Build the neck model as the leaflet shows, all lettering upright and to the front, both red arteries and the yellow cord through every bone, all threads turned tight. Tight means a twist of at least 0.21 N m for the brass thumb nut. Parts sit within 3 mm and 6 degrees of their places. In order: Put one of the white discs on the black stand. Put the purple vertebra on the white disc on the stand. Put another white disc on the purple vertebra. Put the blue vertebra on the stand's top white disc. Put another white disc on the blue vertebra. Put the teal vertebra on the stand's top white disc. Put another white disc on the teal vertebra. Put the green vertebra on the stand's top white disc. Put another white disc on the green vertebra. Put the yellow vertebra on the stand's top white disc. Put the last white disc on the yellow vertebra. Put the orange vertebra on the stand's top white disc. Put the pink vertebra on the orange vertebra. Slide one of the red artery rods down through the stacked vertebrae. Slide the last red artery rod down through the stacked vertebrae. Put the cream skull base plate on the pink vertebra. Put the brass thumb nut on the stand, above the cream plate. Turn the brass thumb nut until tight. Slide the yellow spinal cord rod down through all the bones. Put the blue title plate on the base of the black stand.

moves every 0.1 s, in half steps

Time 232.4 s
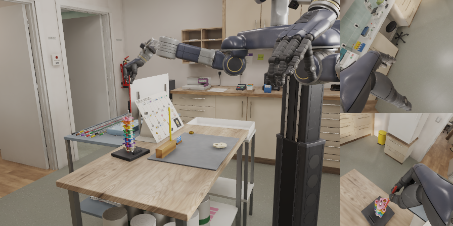C513 R442542612490593465402496519000t516535625i517551625m506544567r490542559l478541553e496500556 L563519393500600500592500540096t515512623i521394624m504394625r487393622l472396602e644519393

R507528501
R504526501
R502522501
R499524502498500499500
R496530502498500496500
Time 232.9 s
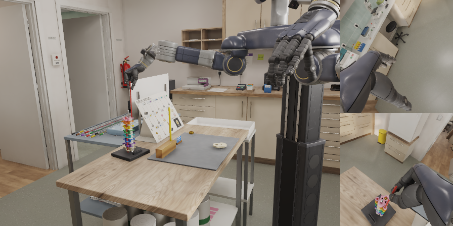C513 R442549612490593464402497519000t516535625i517551625m506544567r490542559l478541553e495503556 L563519393500600500592500540096t515512623i521394624m504394625r487393622l472396602e644519393

R493530502499500494500
R493526502499502494500
R498516503
hold
hold
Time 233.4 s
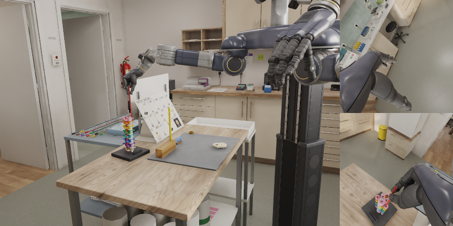C513 R440555612493593464402501520000t516535625i517551625m506544567r490542559l478541553e495507557 L563519393500600500592500540096t515512623i521394624m504394625r487393622l472396602e644519393

R503498500
hold
R502502501
R502522501
R504544501e496516505
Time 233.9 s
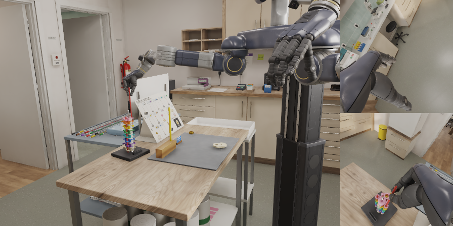C513 R440558612494593464402501520000t516535625i517551625m506544567r490542559l478541553e494508557 L563519393500600500592500540096t515512623i521394624m504394625r487393622l472396602e644519393

R504558501e496522505
R502562501500500500500e496530505
R503566500e496534505
R503566500e498532503
R504560501
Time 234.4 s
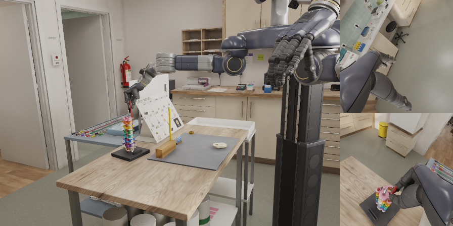C513 R441576612494593463402501519000t516535625i517551625m506544567r490542559l478541553e494516558 L563519393500600500592500540096t515512623i521394624m504394625r487393622l472396602e644519392

R504554501
R502542501
R502530501
R503516500
hold
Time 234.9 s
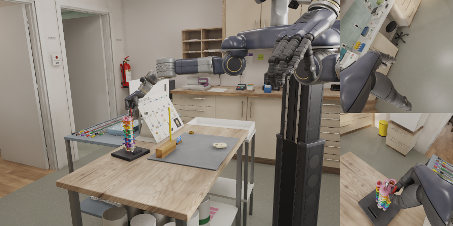C513 R441585612494593463402501519000t516535625i517551625m506544567r490542559l478541553e494522559 L563519393500600500592500540096t515512623i521394624m504394625r487393622l472396602e644519393

hold
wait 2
Rt500505499i500499500
R502498501t501500500i500501500
Rt500499500i500502501
Rt500497500i500502501
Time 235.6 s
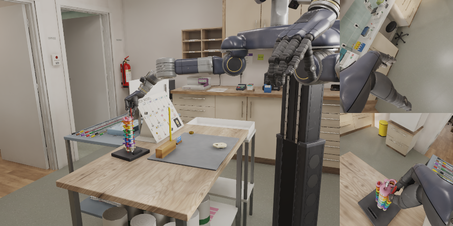C513 R441585612494593463402501519000t516533625i517551626m506544567r490542559l478541553e494522559 L563519393500600500592500540096t515512623i521394624m504394625r487393622l472396602e644519393

Rt500497499i499504501
Rt500493499i498511500m500500502r500500502l500500501
Rt500497500m500499504r500500503l500500502
Rt499501500i499506499m500500505r500500503l500500503
Rt500505500m500499504r500500503l500500502
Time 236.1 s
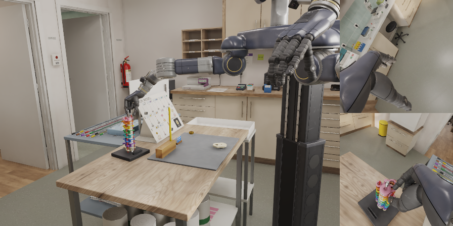C513 R441585612494593464402501519009t516529625i516561626m506543571r490542561l478541555e494522559 L563519393500600500592500540096t515512623i521394624m504394625r487393622l472396602e644519393

Rt499504500m500500502l500500502
Ri500499500m500500502r500500502
Rr500500502
Rl501500501
Rm500500501r500499501
Rr500499501
R503486502t500493500i499508500l500499501
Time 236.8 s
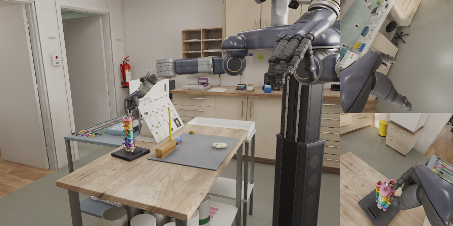C513 R441585612494593463402501519005t515532625i516561626m506543574r490541565l478541558e494522559 L563519393500600500592500540096t515512623i521394624m504394625r487393622l472396602e644519393

R506464502t500484500i499516500
R529466515t500477500i499523500e499480502
R567496538503504500500t500474500i500526500e499492514
R594522559506506499500t500476499i500521500l501499501e502508530
R603534563504506498500i500515499e504520544
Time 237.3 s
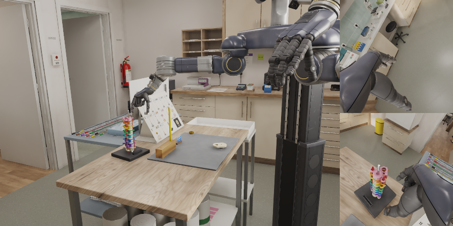C513 R456583622493594467403501523054t515499625i515594626m506544574r490540566l479539559e494520562 L563519393500600500592500540096t515512623i521394624m504394625r487393622l472396602e644519393

R603538563503506500500e507526546
R604540562504506498500e509524553
R607540559504506498500e512524556
R609540553504506498500e517534556
R612540542506504499500e519530553
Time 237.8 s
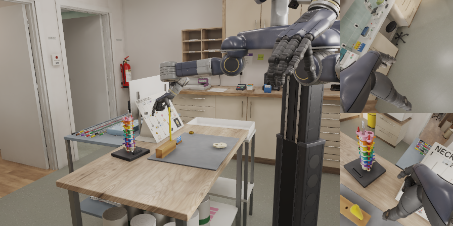C513 R485594638492595471404501528062t515495624i515599625m506544574r490540566l479539560e497527577 L563518393500600500592500540096t515512623i521394624m504394625r487393622l472396602e644519392

R615542532504504498500e524534554
R618542519503504500500e524536547
R621544508503504500500e527538544
R619544497503504500500e531538545
R618542483e533542539
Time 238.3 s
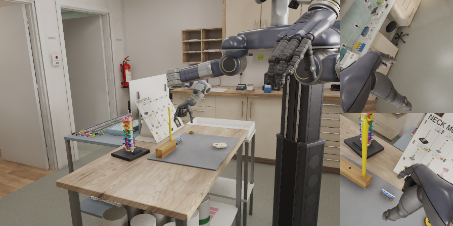C513 R517607640491596474405500532062t515494624i515599625m506544574r490540566l479539560e504537590 L563519393500600500592500540096t515512623i521394624m504394625r487393622l472396602e644519392

R616540472501502498500e534542534
R615540464
R612540458
R611540455500502500500e549540538
R610540454e554508558
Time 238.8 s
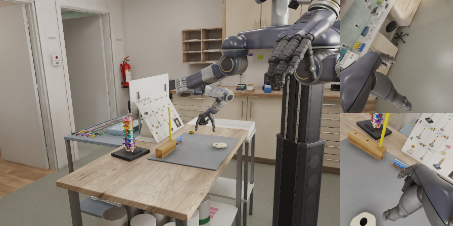C513 R548618629491596475406500534062t515494624i515599625m506544574r490540566l479539560e516549600 L563519393500600500592500540096t515512623i521394624m504394625r487393622l472396602e644519392

R606538456e565498566
R590530464501500498500e560500553
R565522472e545510530
R538512484
R515506494
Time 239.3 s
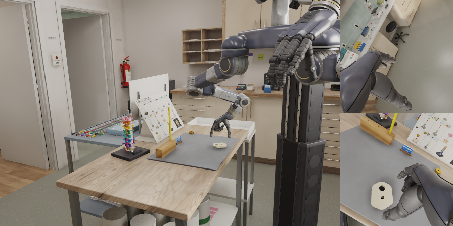C513 R566624622491597476406500534062t515494624i515599625m506544574r490540566l479539560e529551612 L563519393500600500592500540096t515512623i521394624m504394625r487393622l472396602e644519392

hold
hold
hold
hold
R499510492
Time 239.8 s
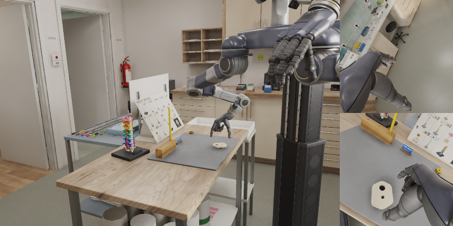C513 R566625622491597476406500534062t515494624i515599625m506544574r490540566l479539560e529551612 L563519393500600500592500540096t515512623i521394624m504394625r487393622l472396602e644519392

R494524482500502500500
R493536477
R493540479
R496538486e504512495
R498530496
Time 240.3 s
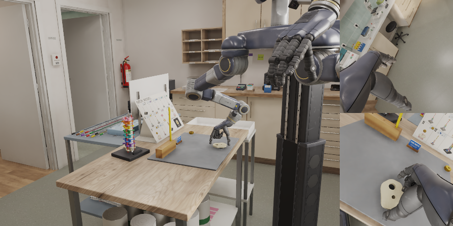C513 R564634617491597476406500535062t515494624i515599625m506544574r490540566l479539560e529555609 L563519393500600500592500540096t515512623i521394624m504394625r487393622l472396602e644519392

hold
R503504500499502502500
hold
R500500500500500500500
hold
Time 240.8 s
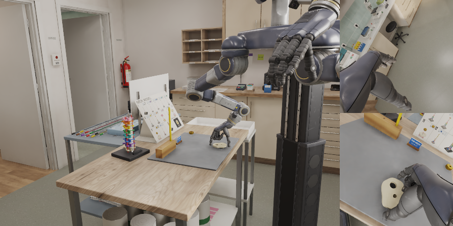C513 R564636617491597476406500535062t515494624i515599625m506544574r490540566l479539560e530556609 L563519393500600500592500540096t515512623i521394624m504394625r487393622l472396602e644519392

Rt500506500i500494500
Rt500514500i500487500
Ri500487500
Rt500513500i500487500
Rt500502500i500497500
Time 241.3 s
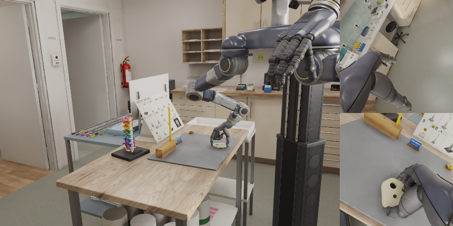C513 R564636617491597476406500535046t515505624i514588625m506544574r490540566l479539560e530556609 L563519393500600500592500540096t515512623i521394624m504394625r487393622l472396602e644519392

Rt501507501i501493501m500500498r500500499l500501499
Rt501512500i502489500m500500497r500500497l500500497
Rt501513500i502488500m500500497l501500497
R502496501i501487500m500500497r500500497l501500497
R502476501t500513500m500500497r500500497l501501497
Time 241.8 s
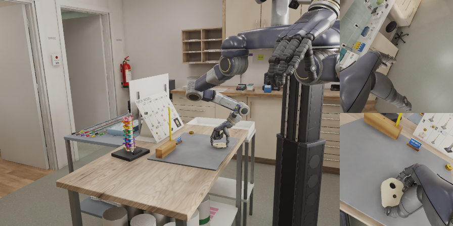C513 R564635617491597476406500535045t515505624i516588625m506544570r490540562l479539556e530556609 L563519393500600500592500540096t515512623i521394624m504394625r487393622l472396602e644519392

R495452503m500500497
R468440518500506500500m500500497r500500497l500500498e463456499
R437436535500510500500t501513500m500500497r500501497l500500498e445434492
R413442546500514500500e435424479
R401450552500516500500m500500497r500501498l500501498e434422468
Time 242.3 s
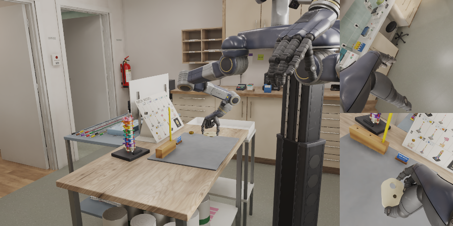C513 R549619625489597477410500543045t515505624i515588625m506544566r490541558l479540553e518542607 L563518393500600500592500540096t515512623i521394624m504394625r487393622l472396602e644519392

R395452555499516502500e440428460
R394452554499516502500m500501498r500501498e446428455
R395452550500518500500e451430449
R393450543500518500500m500501498l500501499e455432441
R390448533500518500500r499501499e458436434
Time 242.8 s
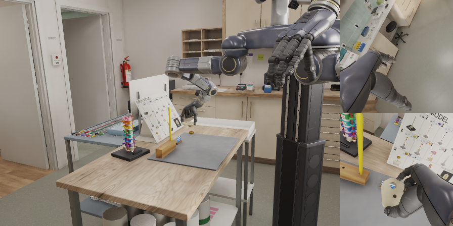C513 R518606638485596478418501557046t515505624i515588625m506545563r490542556l478541551e504523593 L563519393500600500592500540096t515512623i521394624m504394625r487393622l472396602e644519392

R389446522502518501500e463436425
R387446508502518501500e467440416
R387446495500520500500e475446412
R387446482500520500500e483446408
R390448472502518501500e490450403
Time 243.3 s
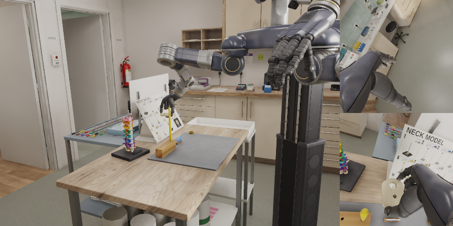C513 R489593638482596481428501570046t515505624i515588625m506545562r490543556l478542551e496507571 L563519393500600500592500540096t515512623i521394624m504394625r487393622l472396602e644519392

R394448460502518501500e498454402
R396450451500518500500e506456403
R397452444500516500500e513460409
R398452442500516500500e518466420
R401452445500516500500e518476432
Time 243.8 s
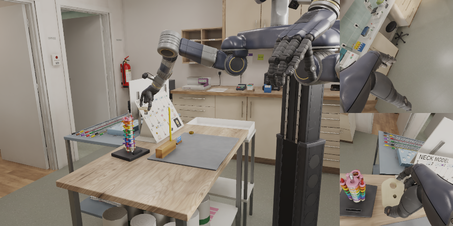C513 R457578623479597484442501581046t515505624i515588625m506545562r490543556l478542551e498495546 L563519393500600500592500540096t515512623i521394624m504394625r487393622l472396602e644519392

R407456450500516500500e516488441
R428466461500512500500t502513500i500488500e509502456
R454478474502508501500e505510468
R479490488e501508486
hold
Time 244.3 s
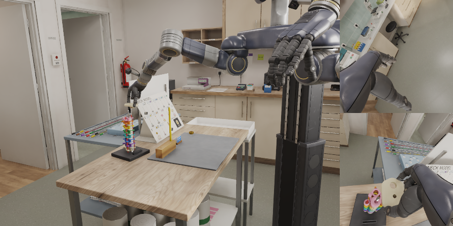C513 R442571615478597487448499586046t516506624i515588625m506545562r490543556l478542551e501495536 L563519393500600500592500540096t515512623i521394624m504394625r487393622l472396602e644519393

hold
hold
hold
hold
R491500488
R482500478
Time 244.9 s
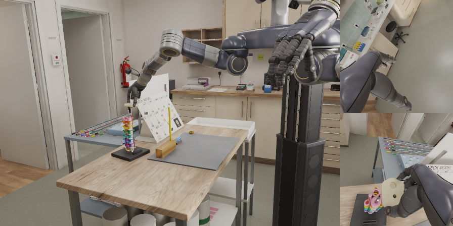C513 R441571614478597487448500586046t516506624i514588625m506545562r490543556l478542551e501495535 L563519393500600500592500540096t515512623i521394624m504394625r487393622l472396602e644519393

R478502473503500500500
R478504473t500512500
R486510482503500500500
R495514493e500506497
R502516501
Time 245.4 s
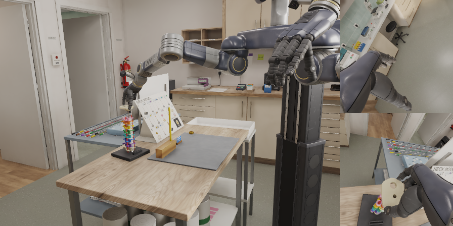C513 R436574608478597489448498585046t516505624i514588625m506545562r490543556l478542551e501499531 L563519393500600500592500540096t515512623i521394624m504394625r487393622l472396602e644519393

R503514502
hold
R502502501
hold
hold
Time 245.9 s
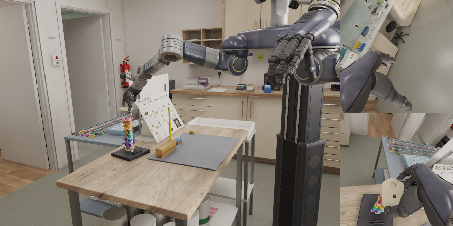C513 R436576608478597489448498585046t516505624i514588625m506545562r490543556l478542551e501500531 L563519393500600500592500540096t515512623i521394624m504394625r487393622l472396602e644519393

R502518501t499512500i501487500
R503536502
R503538502
R502528501
R502514501
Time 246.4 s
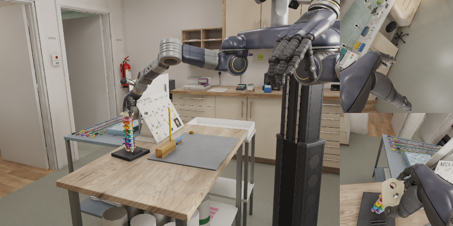C513 R436582608478597489448498586046t515505624i515588625m506545562r490543556l478542551e499504532 L563519393500600500592500540096t515512623i521394624m504394625r487393622l472396602e644519393

hold
R504502501
hold
R502502501
R502500501
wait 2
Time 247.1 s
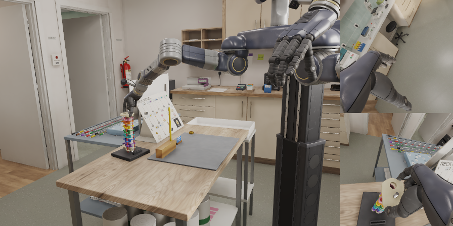C513 R437583608478597489448498586046t515505624i515588625m506545562r490543556l478542551e499504532 L563519393500600500592500540096t515512623i521394624m504394625r487393622l472396602e644519392

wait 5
Ri501488500
Rt500506500i500494500
Rt500499500i500501500
R502502501t500498500i500502500
Rt500497500i500503500
Rt500496500i500503500
Rt500493500i500507500m500499503r500499502l500499502
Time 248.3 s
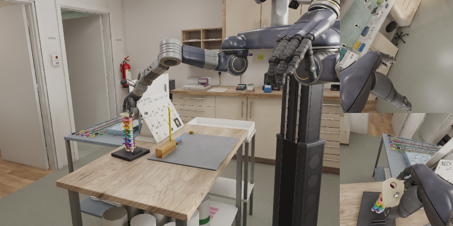C513 R437584608478597489448498585051t515502624i515591625m506545562r490543556l478542551e499504532 L563519393500600500592500540096t515512623i521394624m504394625r487393622l472396602e644519393

Rm500498507r500499504l500499503
Rm500498508r501497505l501497504
Rm500499507r500499506l501499505
Rm500501505r500500504
Rr500501503l500500503
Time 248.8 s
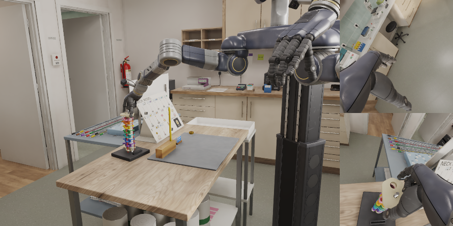C513 R437584608478597489448498585059t515496624i515597625m506543572r490540563l479539557e499504532 L563519393500600500592500540096t515512623i521394624m504394625r487393622l472396602e644519393

Rm500501502r500500502
R503490502r500500502l500500502
R506474505m500500501
R520466513r500500501
R538466523
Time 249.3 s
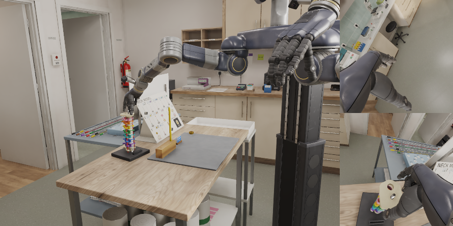C513 R438579609478597489448498585059t515496624i515597625m506544574r490541565l478539559e500501531 L563519393500600500592500540096t515512623i521394624m504394625r487393622l472396602e644519393

R543472526e506466512
R537484521
R522492515
R509498507
hold
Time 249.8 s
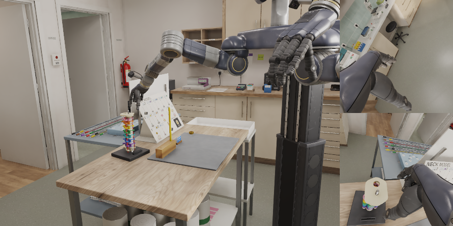C513 R445575613478597489448498585059t515496624i515597625m506544574r490541566l478539559e501496533 L563519393500600500592500540096t515512623i521394624m504394625r487393622l472396602e644519392

R502500501
hold
Ri501501500m500500501
Rt500498500i503503500m499501513
Rt500495500i506506500m498514535
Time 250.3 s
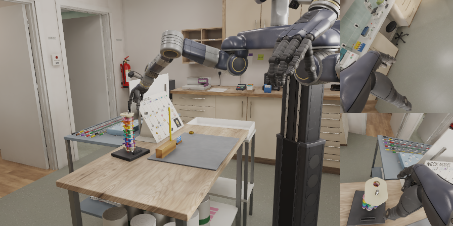C513 R445575613478597489448498585060t515496624i516599625m506543578r490541566l478539559e501496533 L563519393500600500592500540096t515512623i521394624m504394625r487393622l472396602e644519393

Rt500493499i507507499m499545547
Rt500494498i506505499m501554535
Rm502547515
Rm502524502
Rt500499500m500511500
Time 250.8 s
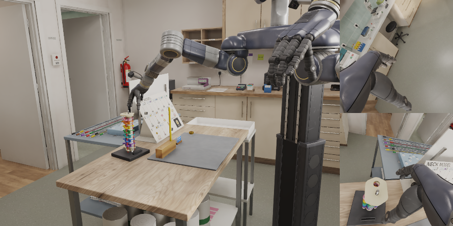C513 R445575613478597489448498585096t515488623i524606624m506604625r490541566l478539559e501496533 L563519393500600500592500540096t515512623i521394624m504394625r487393622l472396602e644519392

Rm500504500
hold
hold
R519510518t500503501i500495501m500498500
R540522534501500498500t500511501i500486501m500489500
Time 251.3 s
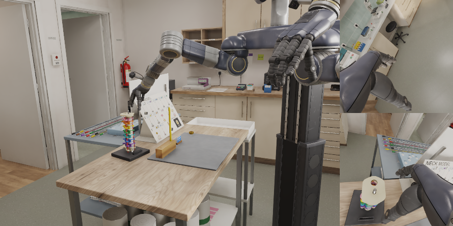C513 R448576616478597489448498586096t515489623i524602625m506605625r490541566l478539559e501496534 L563519393500600500592500540096t515512623i521394624m504394625r487393622l472396602e644519393

R562534554504498495500t500511501i500486501m500488500e486512537
R580544570502498494500t500512501i500489500m500489500e480522551
R589550578502500494500t500511500i500489500m500488500e477540561
R591552579502500494500t500512500i500489500m500488500e479548565
R591552579503498492500t500511500i500490500m500488500e484550572
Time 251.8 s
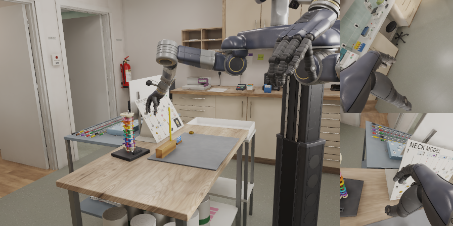C513 R468588633483598491447499585063t515507625i524583626m506586626r490541566l478539559e495504549 L563519393500600500592500540096t515512623i521394624m504394625r487393622l472396602e644519393

R593552579505498494500t500509500i500495500m500495500e489554578
R592552577504498495500t500503500i500497500m500495500e496558583
R591550579502498494500t500502500e503556586
R591552579503500492500t501500500i500498500m500499500e512558586 Le501500498
R592552577505500494500t501505499i500496499m500497499r500500499l501500499e520556585
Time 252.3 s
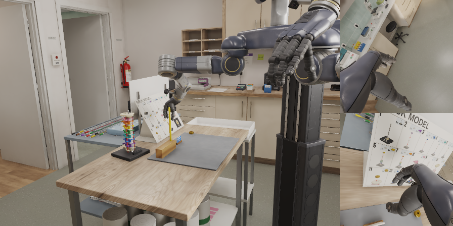C513 R495604657491599495446500584048t515514625i524577626m506579626r490541566l478540559e495520572 L563519393500600500592500540096t515512623i521394624m504394625r487393622l472396602e644519393

R592552577505498494500t500501500i500499500m500498500r500500501l501500500e529556586
R592550577505498494500t500501500i500501500m500499500e537552585
R592550577505500494500r500500501e547552586
R592550577504500495500e557552583
R589550575502500494500e563548578
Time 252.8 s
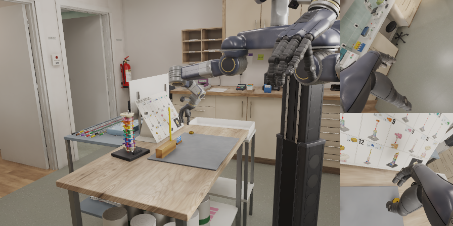C513 R518617677496600497445500583046t515516624i524577625m506577625r490540566l479539559e507535596 L563518393500600500592500540096t515512623i521394624m504394625r487393622l472396602e644519392

R582546570505500494500e565540569
R565536554504498495500
R544522535502500497500
R520510516
R506502505503500500500
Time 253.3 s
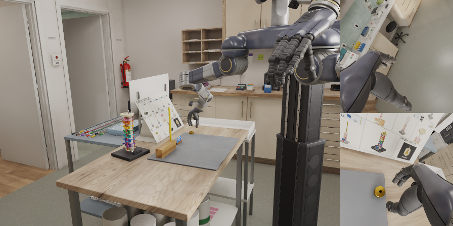C513 R533626690500600499444501583046t515516624i524577625m506577625r490540566l479539559e520542609 L563518393500600500592500540096t515512623i521394624m504394625r487393622l472396602e644519392

hold
hold
R494510495
R486522489
R481534485
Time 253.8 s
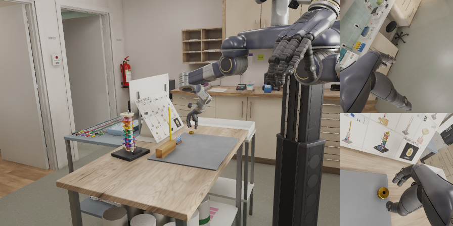C513 R531629688500600500444500583046t515516624i524577625m506577625r490540566l479539559e519544607 L563518393500600500592500540096t515512623i521394624m504394625r487393622l472396602e644519392

R483540486e501516493
R491536493
R500528497
R503516500
hold
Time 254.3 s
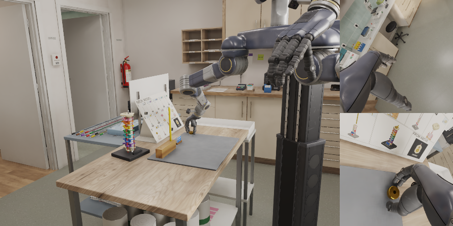C513 R529637687500600500444500583046t515516624i524577625m506577625r490540566l479539559e521548606 L563519393500600500592500540096t515512623i521394624m504394625r487393622l472396602e644519392

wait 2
Rt500509500i500492500m500492500
Rt500512500i500488500m500488500
Rt500512500i500488500m500488500
Rt500502499i500499499m500499499
Rt500504498i499500499m500501499r500500498l500500499
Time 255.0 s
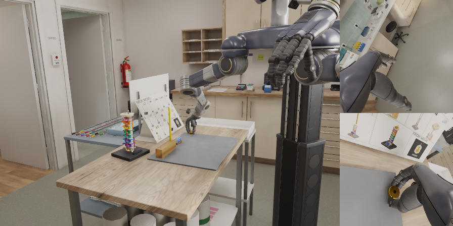C513 R528637687500600500444500583027t515525625i524567626m506567626r490540566l479539559e521548606 L563519393500600500592500540096t515512623i521394624m504394625r487393622l472396602e644519392

Rt501509497i499498498m500499498r500500497l500500497
R501486498i499496499
R501464498i500494499m500496499r500500497
R489442489500492500500m500496499r500500497l501501498e473464492
R465426470500478500500t500507499l501501498
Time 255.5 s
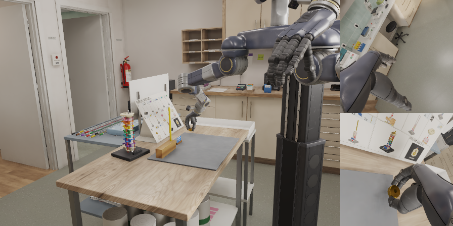C513 R527630686500600500442500582025t515527623i524568625m506567624r490540562l479540556e517544605 L563518393500600500592500540096t515512623i521394624m504394625r487393622l472396602e644519392

R443422453500466500500t500508499i499494499m500496499r500500497l500501498
R429424439500458500500l500500498e454464458
R422428431498452499500t501510498m500496499r500501497l500500498e456460455
R419430428498450499500e460462453
R419432431499452502500i499494499m500495499r500501498l500501498e466464456
